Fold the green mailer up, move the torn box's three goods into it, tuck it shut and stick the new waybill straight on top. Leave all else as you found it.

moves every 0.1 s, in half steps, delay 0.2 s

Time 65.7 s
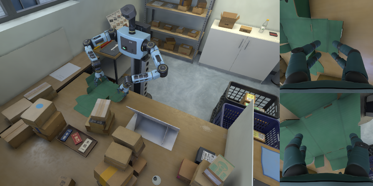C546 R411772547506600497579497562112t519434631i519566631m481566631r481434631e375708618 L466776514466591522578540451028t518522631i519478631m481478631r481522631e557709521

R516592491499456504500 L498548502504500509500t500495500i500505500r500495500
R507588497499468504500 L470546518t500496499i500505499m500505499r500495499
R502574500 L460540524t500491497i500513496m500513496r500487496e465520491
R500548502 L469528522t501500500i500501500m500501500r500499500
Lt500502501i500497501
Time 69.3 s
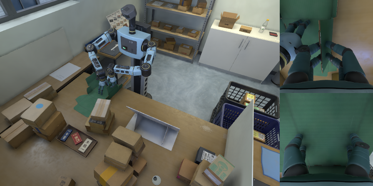C546 R416794544502600498553500585112t518434631i519567631m481566631r481434631e383716611 L437766531493600505584509447000t519504629i519491631m481491631r481504629e517705518

Rt500504501 L612486431509500516500t500505500i500496499m500496499r500505500
L605462436508500512500t500514501i500489499m500489499r500514501
Rt500504502i500494503r500501501 L586438448506500509500t500513502i500491500m500491500r500514502
L555442469r500510502
L530464484i500498500
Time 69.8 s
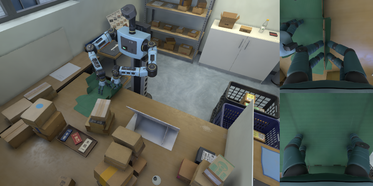C546 R416794544502600498553500585112t519434631i519567631m481566631r481434631e383716611 L450763523486599509583517448010t519511629i519485631m481485631r481511629e534704516

Rm500498501
Ri500494502
Rt499505501
hold
hold
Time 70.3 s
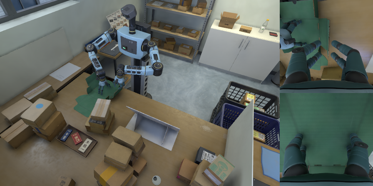C546 R416794544502600498553500585112t519434631i519567631m481566631r481434631e383716610 L457756519483598510583519448025t519520631i519479631m481479631r481520631e542701516

Rt500505502i500493502
hold
L498500500
hold
Rr500502500
Ri500493503m500497501
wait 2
L497504542487498493500t500498499i500504499m500503499r500496499
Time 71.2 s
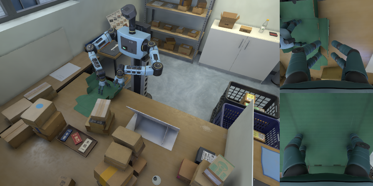C546 R416794544502600498553500585112t519434631i519567631m481566631r481434631e383716611 L457756518484598510583519448025t519520631i519479631m481479631r481520631e542701516

Ri500492503 L494508587472496486500t500495499i500509498m500508498r500491498e460492494
Rt499505503 L493512621461496480500t500499500i500503499m500502500r500497499e428492493
L493516631457494479500t500501501i500498501m500499501r500502501e398494497
L494524627457494481500
L495538615458494485500
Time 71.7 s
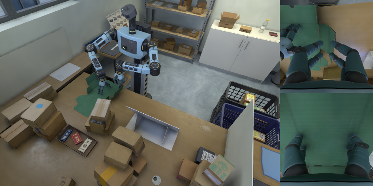C546 R416794544502600498553500585112t519433631i519566631m481566631r481434631e383716611 L456757531491600496585505447017t519518630i519484630m481483630r481515630e537701515

L497566585460496494500t500501500r500502500
L500592557462498505500t500499500i500501500m500501500r500499500
Rt499506501m500498501r500501501 L502604531472498508500t500495499i500508498m500507498r500492498
L503600515482500509500t500497500i500503500m500503500r500497500
L503570507491500506500t500494498i500509497m500509497r500491497
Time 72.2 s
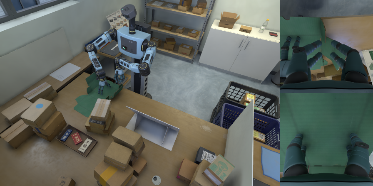C546 R416793544502600498553500585112t518434632i519566631m481566631r481434631e383716610 L456769549498594467587485452021t519519631i519482631m481481631r481518631e516704518

Ri500492503 L502540502t500500501i500499501m500499501r500502501
Lt500501501i500498501
Lt500497501i500502501m500501501r500503501
Lt500495500m500503501
Rt500505502 Lt500494500i500505500m500504500
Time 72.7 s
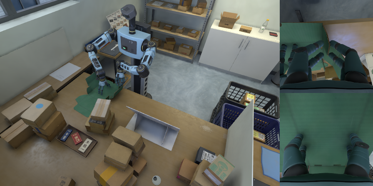C546 R416794544502600498553500585112t518434631i519566631m481566631r481434631e383716610 L456780550495592461587485453014t519515631i519486631m481485631r481515631e513711521

Ri500491503 Lt500494500i500505500m500504500
Lt500494500i500505500m500505500
Li500505500
Lt500500499i500500499m500505500
Lt500495498i500505498m500503499r500497499
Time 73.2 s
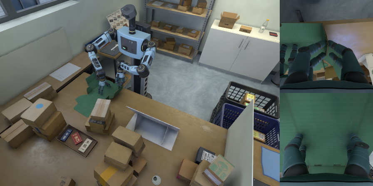C546 R416794544503600498553500585112t519434631i519566631m481566631r481434631e383716611 L456780550495592462587486453000t519508632i519491632m481491631r481515631e513711521

Lt500489495i500514493m500511494r500488495
Rt500506503 Lt500483492i500522489m500519489r500480491
L496498497t500482490i500523486m500521487r500480490
L486486481i500523487m500520488r500484492
L470476459t500483491
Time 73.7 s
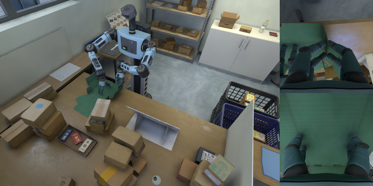C546 R416794544503600498553500585112t519434631i519566631m481566631r481434631e383716611 L456780550495592462587486453000t519507631i519493631m481494630r481509628e513711521

L457474442498500502500e497472493
L447482430495500503500e493472494
L446500424
L449518422493500505500
L454536427493500505500i500521488
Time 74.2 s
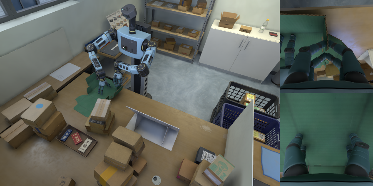C546 R416793544502600498553500585112t519433631i519566631m481566631r481434631e383716610 L450777542494592461587486453000t519507631i519494630m481496629r481505627e513708520

L460546437493500505500t499487494i500516492m500514492r500490495
L477526463t500495498i500506497m500505497r500496498
Rt499507501 L494496489t500501500i500499500m500499500r500501500
L505468505500500502500t500503500i500497500m500497500r500503500
L505454505t500505500i500496500m500496500r500505501
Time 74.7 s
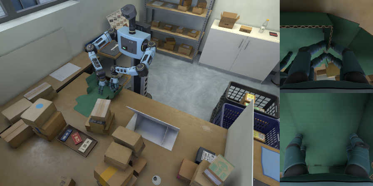C546 R416793544502600498553500585112t519434631i519566631m481566631r481434631e383716610 L442782530493591459587486453000t519508631i519493631m481495630r481507627e511708520

L491440484t500513499i500488500m500489500r500511502
Rm500498500 L475434452498500500500t500510500m500489501r500509503
L457446422i500492500m500491501
Rt500506503r500502500 L444466403r500504502e484474501
Ri500491504 L436486393498500502500
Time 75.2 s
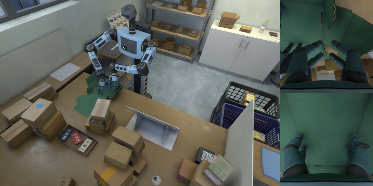C546 R416794544503600498553500585112t518435630i519566631m481566631r481434631e383716610 L441772527492591458587486453021t519520631i519482631m481484630r481516630e512704519

L434498386
Rm500499501 L432506384m500499500
Rt500505502 L437508389
Ri500491503 L455506419
Rr500501501 L477504454
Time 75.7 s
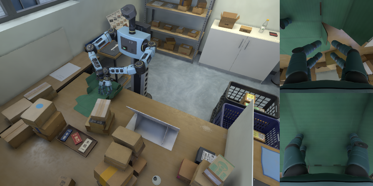C546 R416793544502600498553500585112t518435631i519567631m481566631r481434631e383716610 L428770505493590458587486454024t519520631i519480631m481481631r481519631e507702520

hold
Rr500501501
Ri500491503
hold
Rt500505502 L498506500t499496499i500504500m500503500r500497500
L498528500t499495498i500506498m500506498r500494498
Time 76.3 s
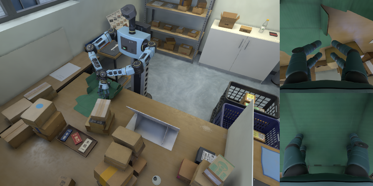C546 R416793544502600498553500585112t519434631i519566631m481566631r481434631e383716610 L423770497492590458587486453024t519520631i519480631m481481631r481519631e502703523

Rm500499501 L496552501t500497500i500503500m500503500r500497500
L498562502t500496499i500506498m500507498r500493498
L500560500t500501501i500498501m500498501r500501501
Ri500491502 L500540500t500495499i500507498m500507498r500492498e488516510
Rm500499500 Lt500501500i500498501m500497501r500503501e493504505
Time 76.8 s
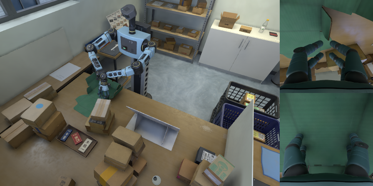C546 R416793544502600498553500585112t519434631i519566631m481566631r481434631e383716610 L423776497492590458587486454015t519516630i519485630m481485630r481514630e501706524

Rr500501500 L500508500t500501500i500498501
Lt500497501i500501502m500501502r500498502
Rt500505502i500491503 Lt500497501r500497501
Lt500496500i500504500r500496500
Lt500495500i500505500m500505500r500494500
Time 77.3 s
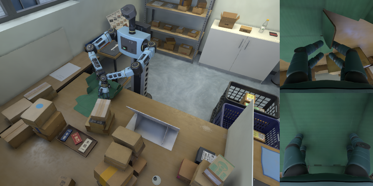C546 R416794544502600498553500585112t519434631i519566631m481566631r481434631e383716611 L423782497492590457587486453013t518515631i519485631m481485631r481514631e500708525

Lt500495500i500505500m500506500
Ri500491504r500501501 Lt500495500i500505500m500506500r500495500
L503498505t500499500i500503500m500505500r500496500
L512484523t500494497i500509496m500508496r500491496
L522470543498500502500t500489494i500518490m500516490r500483490
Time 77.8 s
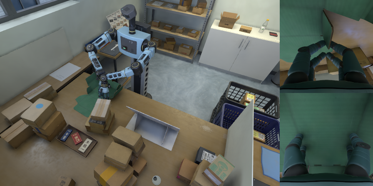C546 R416794544502600498553500585112t519434631i519566631m481566631r481434631e383716611 L423782497492590457587486453001t518508631i519491631m481492632r481507631e500708525

Rt499504501 L532466564493500505500t500484491i500524485m500522485r500477485
L539472577491500506500t500486492i500523486r500478486
Rm500499500 L544488585488498508500t501485492m500522487
Rt500503501 L548506585486498507500
L549528581484500509500i500522488
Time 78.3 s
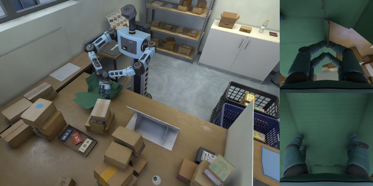C546 R416793544502600498553501585112t518435631i519566631m481566631r481434632e382716611 L427777505489588454588487454000t518506630i519493630m481494630r481504630e505705522

R498510502t500506500i500490501m500494500r500505499 L544542572486500507500e512520500
R498470500t501511500i500487500m500488500r500510499 L532538552491500506500
R498424500i500488500m500488500r500510499 L519528528
R497390504498504500500t500511500i500489500m500488500r500511500
R496384511496512499500t500510500i500490500m500489500r500511500
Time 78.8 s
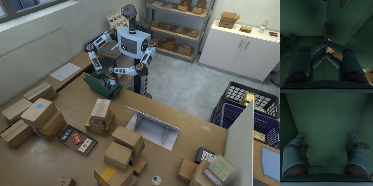C546 R416793544502600498553500585105t518440631i519561631m481561631r481439631e382716611 L435779519484582446589488455000t519507630i519494630m481494630r481504630e509708521

R492410521494524501500t500510500i500490500m500488500r500511500
R484438529492536500500t500511500i500490500m500488500r500511500
R480460537487544502500t500510500i500490500m500489500r500511500e468480548 L502508502
R477472542487548502500t500511500i500490500m500488500r500511500
R477476544487548502500t500511500i500489500m500488500r500511500
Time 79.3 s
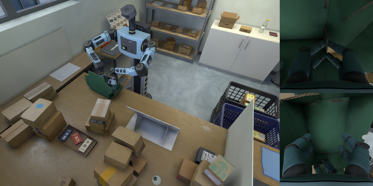C546 R414774546502600494561503579071t519457632i519545632m481543631r481456631e376708616 L436780521483581444589488456000t519507630i519493630m481494630r481504630e509708521

R479478545487550502500t500512500i500489500m500488500r500512500
R479478543487550502500t500513500i500488500m500488500r500512500
R479480543485550501500t500506499i500487499m500494499r500512499
R479480543485550501500t500505499i500493499m500494499r500506499
R479478543485550503500i500494500m500496500r500505500
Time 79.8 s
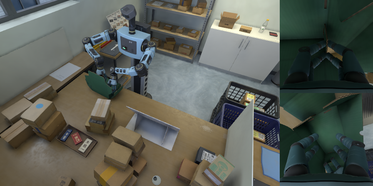C546 R409769555497599485584511553038t519475632i519529632m481526631r481472632e371706627 L436780521483581444589488456000t519507630i519493630m481494630r481504630e509708521

R479478541487550503500t500507499i500492498m500491498r500508498
R479478541487550503500t500501500i500498500m500498500r500502500
R479480541487550502500
R479480543487550502500
R480482539485550501500
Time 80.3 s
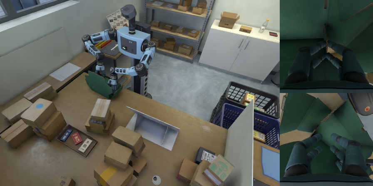C546 R405765563489597477597516520019t519483630i519518630m481517630r481482630e368705638 L436780521483581444589488456000t519507630i519493630m481494630r481504630e509708521

R483484535485550503500
R486492528485550503500
R491498523487550502500
R495506513487550502500
R498512508487550502500e505514487
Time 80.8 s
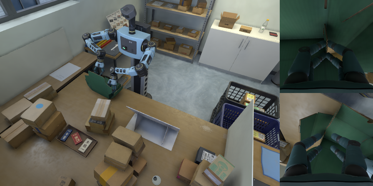C546 R400761570479594473597517484023t519481631i519520631m481519631r481481631e367704646 L436780521483581444589488456000t519507630i519493630m481494630r481504630e509708521

R502516502485550503500e504514478
R502518500487548503500
R504514501489534502500
hold
hold
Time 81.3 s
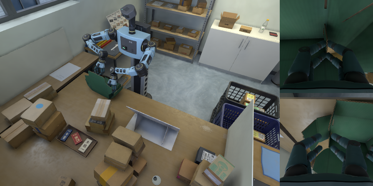C546 R399764572468591473585515450023t519481631i519520631m481519631r481481631e368707644 L436780521484581444589488456000t519507630i519493630m481494630r481504630e509708521

hold
hold
hold
R502520500t500501499i500497499m500498499r500503499 Lt500483491i501525485m500525485r500475485
R502540502t500507497i500488496m500489496r500512496 Li501526484m500526484r500475484
R501556504t500502500i500496499m500497499r500504499 Li501526484
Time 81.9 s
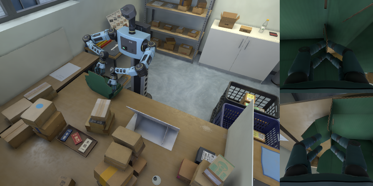C546 R399765572466590474581514443023t519481631i519520631m481519631r481481631e368708643 L436780521483581444589488456000t519507630i519493630m481494630r481504630e509708521

R501558504t500507498i500488496m500488496r500511496 Li501526484
R501544504t500499502i500503502m500503502r500496502
Rt500503499i500494499m500495499r500506499
Rt500496502i500505503m500506503r500495503
Rt500502501i500499502m500500502r500500502
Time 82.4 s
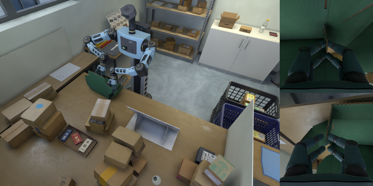C546 R399774573466590474581514443007t519487629i519510628m481510628r481490628e369712644 L436780521483581444589488456000t519506630i519493630m481494630r481504630e509708521

Ri500499502m500500502r500500502
Rt500504501i500496501m500497501r500503501
Rt500504500i500495500m500496500r500504500
Rt500505500i500495500m500496500r500505500
Rt500505500i500495500m500495500r500505500
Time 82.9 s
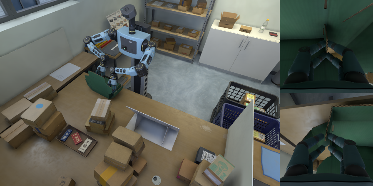C546 R399775573466590474581514443006t519488631i519510631m481511631r481489631e369712644 L436780521483581444589488456000t519506630i519493630m481494630r481504630e509708521

Rt500500499i500499500m500496500r500504500
Rt500504498i500494497m500496498r500504498
Rt500511495i500483491m500486493r500514492
Rt500518491i500474484m500477486r500523485
R500500498t500519490i500472482m500475484r500526483
R490504480r500525484
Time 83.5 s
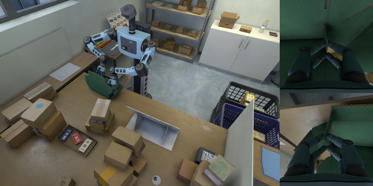C546 R399775573466590474581514443000t519491631i519507631m481507631r481495631e369712644 L436780521483581444589488456000t519506630i519493630m481494630r481504630e509708521

R480510459498500502500
R472520445493500505500
R471532443488500508500
R474540450
R478544459
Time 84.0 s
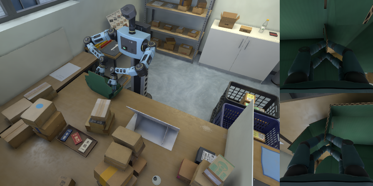C546 R397776568465590473581514443000t519492630i519505630m481506630r481496630e369713641 L436780521483581444589488456000t519506630i519493630m481494630r481504630e509708521

R485542472505500497500
R491538482512500492500 Lt500487494i501520489m500520489r500480489
R494530491512500492500 L502504502t500495498i500507497m500507497r500493497
L501500504t500501500i500499500m500499500r500501500
Rm500483491 L501492506t500503500i500497500m500496500r500504500
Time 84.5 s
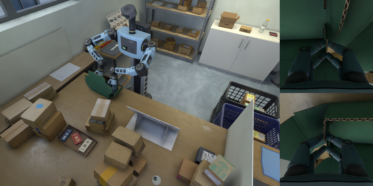C546 R393781560464589471581514442000t519492631i519505630m481503628r481494631e371715637 L436780521483581444589488456000t519507630i519493630m481494630r481504630e509708521

L501482504505500497500t500505500i500495500m500495500r500506500
L505460507515502495500t500517500i500483500m500483501r500521501
L510438510530504494500t500520500i500479500m500479501r500523501
L516424513540506492500i500484500
L517416516547506491500m500490500
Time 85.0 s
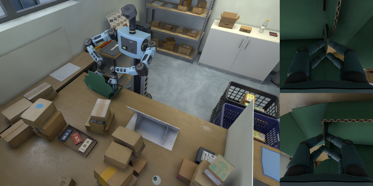C546 R393782559466590473581514443000t518492631i519505630m481498624r481491632e371715636 L437778522484583447589488455012t518515631i519486631m481488631r481512630e510707520

L519416516549508490500
L527420510549508492500
L549440490546506495500
L574460466545506501500
L599480447542504505500e638492496
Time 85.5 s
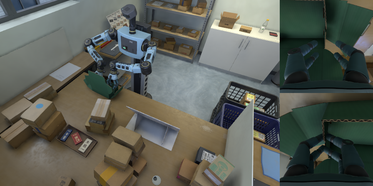C546 R393782559466590473581514443000t518492631i519505630m481498624r481491632e371715636 L441762526488596474586497449043t518530631i519470631m481471631r481530631e519700516

L613496435541504508500e645496507
L609516435537502510500
L596538440532502511500
L568574457522502511500
L543598472514500509500
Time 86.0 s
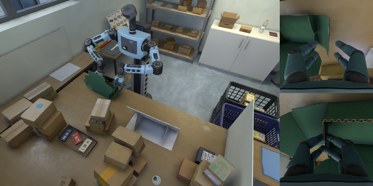C546 R393782559466590473581514443000t518492631i519505630m481498624r481491632e371715636 L460758518484599503584515448044t518530631i519470631m481470631r481530631e544698516

L521584486507500506500
L507552493504500503500
hold
hold
hold
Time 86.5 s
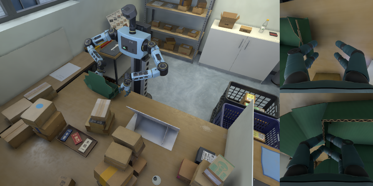C546 R393782559466590473581514443000t518492631i519505630m481498624r481491632e371715636 L469772512478597514582526449044t518530631i519470631m481470631r481530631e554704519

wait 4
L494502499
hold
hold
hold
L464496517500498502500t500502500i500497500m500497500r500503500
L429490536497496504500t500505500i500495500m500495500r500505500
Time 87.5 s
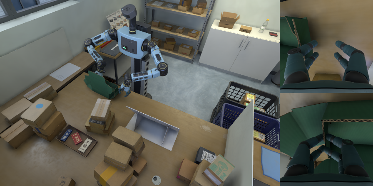C546 R393782559466590473581514443000t518492631i519505630m481498624r481491632e371715636 L469773512478597514582526449044t518530631i519470631m481470631r481530631e554704519

L401482547494494511500e440506486
L390478547490494518500t500504500i500496500m500496500r500504500e439504488
L387490542488492526500i500496500e442512492
L386508538488492530500e444522497
L389534534486490530500e438534502
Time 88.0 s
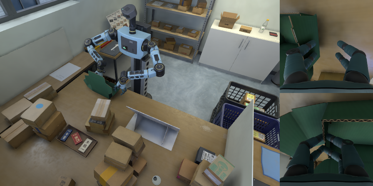C546 R393782559466590473581514443000t518492631i519505630m481498624r481491632e371715636 L456770518473596510582529451052t518535631i519466631m481466631r481534631e546705517

L398552530485492523500t500499500i500500501m500501500r500499500
L424556521482494507500t500495500i500508500m500508499r500492500
L453550511480496490500t500488498i500518497m500518496r500482497
L477542503478496479500t500479495i500531491m500531491r500469491
L490534500479498475500t500474492i500537485m500536485r500464485
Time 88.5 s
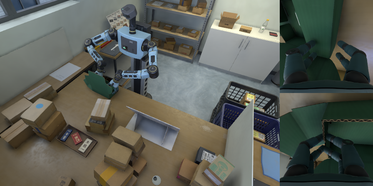C546 R393782559466590473581514443000t518492631i519505630m481498624r481491632e371715636 L436776524458591500580537452052t518534631i519467631m481467631r481534631e533711517

L493532503482500476500t500481495i500525490m500523491r500472489
L498526502486500479500t500491498i500512496m500509497r500485495
L500528500t500502501i500499501m500500501r500499500
L502530498496500491500t500503501i500496502m500498501r500502501
L505534497496500489500t500503501r500502501
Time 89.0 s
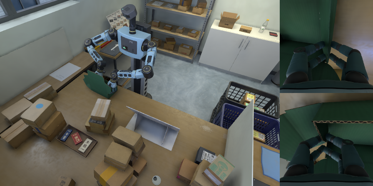C546 R393783559466590474581514443000t518492631i519504630m481498624r481491632e371715636 L434781524471595487584518450009t518516627i519490626m481493624r481513626e522712518

L507526495493500486500t500503503i500498503m500495504r500502503
L509518496484500490500t500492499i500515495m500511497r500486496
L511514496476498497500t500481493i500530485m500526487r500471486
L515512497469498502500t500477489i500536477m500533479r500466479
L515510499464498505500t500482491i500534478m500533479
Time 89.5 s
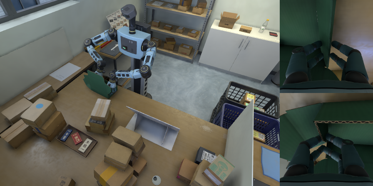C546 R393783559466590473581514443000t518492631i519504630m481498624r481491632e371715636 L434785524478596481585510449018t518518629i519484629m481487628r481516629e518712519

L514508501463500509500t500485493i500532479m500532478r500471481
L514506501463500511500t500487495m500533477
L515504499469500512500t500488495e504506501
L515504497473498511500i500530481e504504501
L513504497477498512500
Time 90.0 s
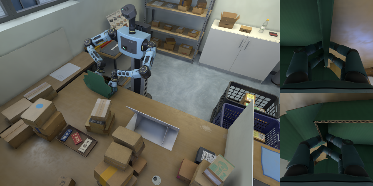C546 R392783559466590473581514443000t518492631i519504630m481498624r481491632e371715636 L435786524474589461585502448005t518510625i519489627m481490628r481510628e517714520

L513504495480500510500
L511504494484500507500t500489496i500529483r500471480
hold
hold
hold
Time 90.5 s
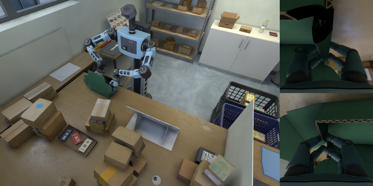C546 R392783559466590474581514443000t518492631i519504630m481498624r481491632e371715636 L436786525469581450586501448003t518510625i519490626m481491628r481510628e518715521

Li500527484m500531476
hold
L507502493491500502500t500492498i500524487m500528480r500474483
L505502497482500510500t500497500i500518492m500522485r500481488
L502504502470500516500t500500502i500513496m500518489r500485492
L502510502472500515500t501502502i500509498m500515491r500488494
